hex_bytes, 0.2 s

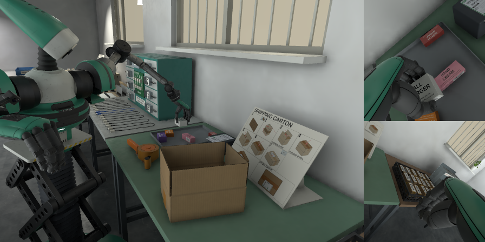R -262 249 464, 42 91 -5, 90 -42 -10, 0, tips 13 43 123, 22 50 125, 3 50 125, -13 51 122, -27 53 109. L 5 464 1397, -13 98 -17, -91 -19 -36, 46, tips 16 -17 124, 20 -78 125, 4 -78 125, -12 -76 122, -27 -75 109. Base. Camera 574, 0 31 95, 100 -1 0

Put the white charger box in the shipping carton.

800800800800800800FFF800800800800800800800800800800800800800800800A3C8D77DC7BA7B49AAACC800800800800800800800800800800800800800800800800800800
